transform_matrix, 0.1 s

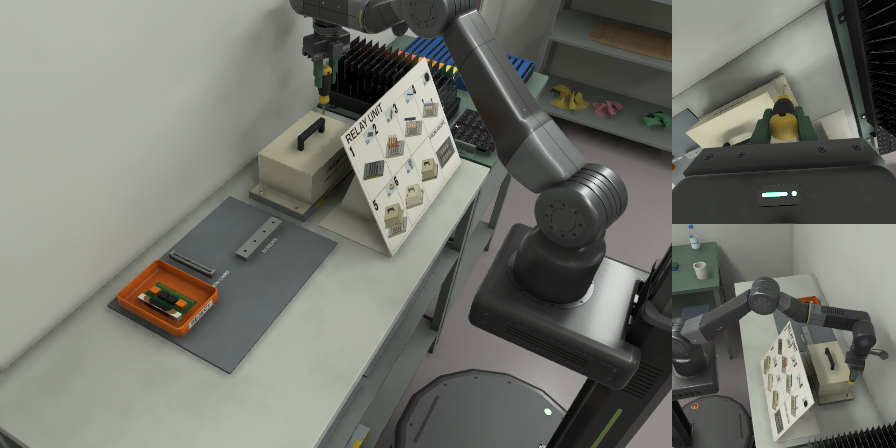R 729 -261 197, 0 0 -100, -38 -93 0, 31. Base. Camera 74 901 934, 34 -66 -68, -87 -50 5
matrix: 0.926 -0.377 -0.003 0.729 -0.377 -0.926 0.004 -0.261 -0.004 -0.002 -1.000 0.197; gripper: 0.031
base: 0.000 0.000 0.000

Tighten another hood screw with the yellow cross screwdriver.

matrix: 0.998 0.059 -0.006 0.729 0.059 -0.998 0.002 -0.261 -0.006 -0.003 -1.000 0.197; gripper: 0.022
